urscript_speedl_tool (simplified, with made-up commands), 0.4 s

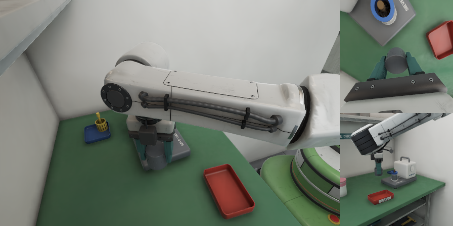R -51 356 312, 0 100 0, 99 0 -16, 52. Base. Camera 466, -3 60 80, 100 5 0

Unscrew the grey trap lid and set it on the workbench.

speedl(in_tool([-0.068, 0.005, 0.117, 0.00, -0.02, 0.63]), a=5)
rq_move(145)
set_base([0.000, 0.000, 0.000])
